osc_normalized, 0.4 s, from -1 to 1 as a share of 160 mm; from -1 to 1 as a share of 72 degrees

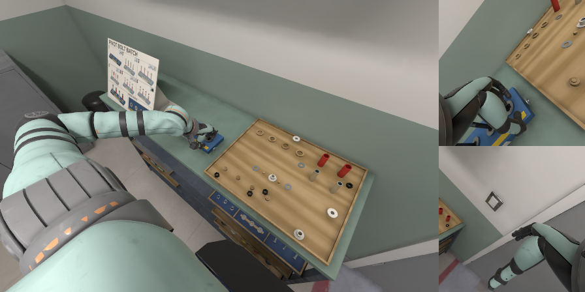R 405 -351 507, 0 0 -100, 100 0 0, 81, tips 13 -10 103, 18 89 104, 3 90 105. L 390 394 58, 1 0 -100, -100 7 -1, 19, tips 14 -17 91, 14 -62 91, 5 -37 62. Base. Head 40 47. Camera 97 52 582, 45 44 -77, 64 -76 -6

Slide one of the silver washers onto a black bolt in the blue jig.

[0.002, 0.002, 0.000, 0.000, 0.000, 0.000, -1.00, 0.000, 0.000, 0.000, 0.000, 0.000, 0.000, 0.000, 0.000, 0.000, -0.004, -0.004, -0.129, 0.002, 0.000, -0.010, 0.52, 0.000, 0.000, 0.000, 0.000, 0.000, 0.000, 0.000, 0.000, 0.000, 0.000, 0.000, 0.000, 0.000, 0.000]
